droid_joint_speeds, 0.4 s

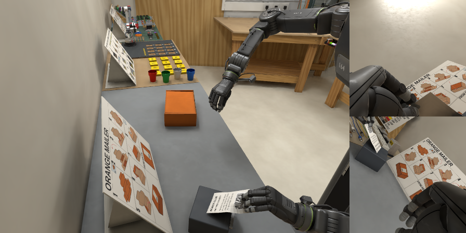R joints 75 57 -104 112 60 -21 14, 484 -121 964, 12 17 -98, 57 79 21, 10, tips 13 28 104, 18 50 105, 3 50 105, -10 51 102, -23 53 92. L joints 3 67 -58 104 -100 -56 152, 448 285 942, 85 -22 -47, -46 12 -88, 0, tips 14 -34 103, 21 -41 105, 4 -44 105, -10 -37 101, -23 -40 92. Torso joints 823. Base. Camera 601 670 1463, 7 -82 -57, -100 -8 -1

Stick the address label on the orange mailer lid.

[0.00, 0.00, 0.00, 0.00, 0.00, 0.00, 0.00, 0.87, 0.000, 0.000, 0.000, 0.000, 0.000, 0.000, 0.000, 0.000, 0.000, 0.000, 0.000, 0.000, 0.000, 0.000, 0.000, -0.02, 0.27, 0.11, 0.37, 0.26, 0.04, -0.17, 0.99, 0.000, 0.000, 0.000, 0.000, 0.000, 0.000, 0.001, 0.004, -0.005, 0.000, 0.000, 0.000, 0.000, 0.000, 0.000, 0.000, 0.000, 0.000, 0.000]
